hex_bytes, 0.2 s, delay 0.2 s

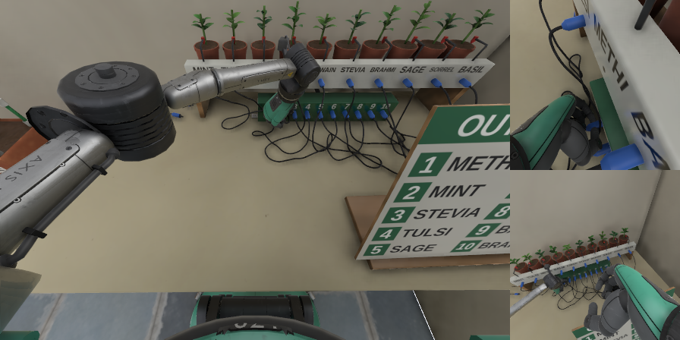R 290 -16 194, -61 76 21, 52 20 83, 14, tips 17 26 106, 17 68 108, 6 43 74, -10 41 66, -22 39 60. L 94 378 478, 46 79 42, 85 -52 5, 0, tips 16 -36 106, 18 -58 108, 7 -45 62, -10 -44 56, -22 -42 51. Base. Head 0 43. Camera 409, 0 82 57, 100 0 0

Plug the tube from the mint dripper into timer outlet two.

800800800800800800D9A800800800800800800800800800800800800800800800800800800800800800DEF7FA8878187E776082680080D84A80081D844800800800800800800800800
